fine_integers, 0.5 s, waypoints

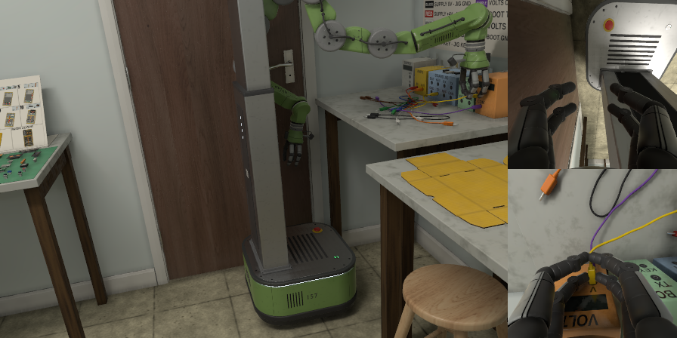R 587 -335 926, 2 0 -100, 6 100 0, 0, tips 19 -10 144, 18 1 144, -18 11 146, -18 -12 146. L 56 191 600, -25 0 -97, 0 -100 0, 50, tips 18 33 146, 18 -33 146, -18 -33 146, -18 33 146. Base. Camera -408 -1714 1305, 14 93 -35, 98 -19 -10
58738,-33529,92573,959,31198,48,0,1851,-1026,14426,1842,92,14387,-1842,1078,14552,-1842,-1176,14603,5567,19150,59997,-31155,-19,3932,4997,1842,3310,14636,1842,-3287,14639,-1842,-3287,14640,-1842,3286,14639,0,0,0

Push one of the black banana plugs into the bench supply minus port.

52130,-29412,94789,-7979,30221,75,3082,1859,-2332,14681,1842,2401,14641,-1842,2387,14647,-1842,-2288,14678,5583,19173,59993,-31156,-18,3930,5036,1842,3289,14632,1842,-3258,14696,-1842,-3257,14696,-1842,3258,14695,14,-1,1
